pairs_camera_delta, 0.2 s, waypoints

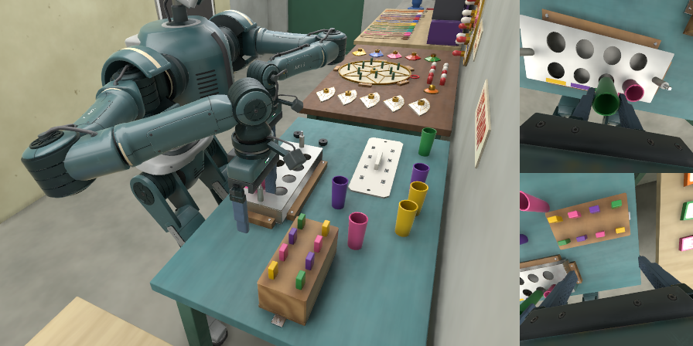R -4 61 662, 5 82 57, -43 53 -73, 110. L 21 -66 967, 7 82 57, -45 53 -71, 41. Base. Camera 627, -5 -82 -57

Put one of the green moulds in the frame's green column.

L: position x=+1 y=+10 z=+7 grip=-4
